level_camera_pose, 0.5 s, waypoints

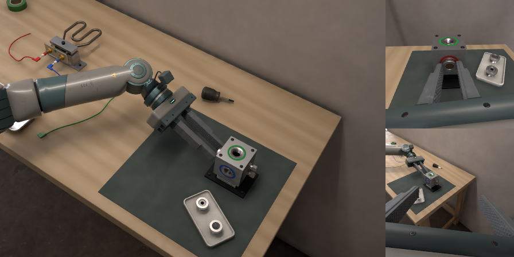R 313 571 185, -12 43 90, 99 6 10, 128. L 97 839 600, 75 36 -55, -54 -15 -83, 29. Camera 906, 4 78 62, 100 -5 0
R578643296488543590599506510128 L524710400575536445446485417029

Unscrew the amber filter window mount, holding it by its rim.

R579643296 L524710400595520475470583454044
